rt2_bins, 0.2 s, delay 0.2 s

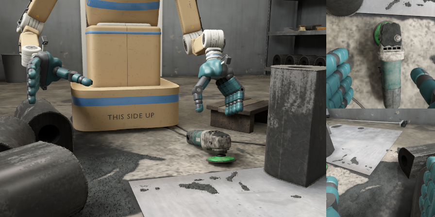R 546 -293 266, 88 38 -30, 40 -92 -2, 156, tips 0 -96 181, 43 93 184, 14 93 184, -14 93 184, -43 93 184. L 582 260 171, 38 -7 -92, 2 -100 9, 114, tips 0 71 181, 43 -69 184, 14 -69 184, -14 -69 184, -43 -69 184. Camera 1699 -267 408, -94 27 -20, 27 96 1

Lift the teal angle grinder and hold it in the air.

0 128 128 128 128 128 128 0 128 128 128 128 128 128 128 128 128 128 128 128 128 128 128 137 121 113 117 142 124 66 128 128 128 128 128 128 128 128 128 128 128 128 128 128 128
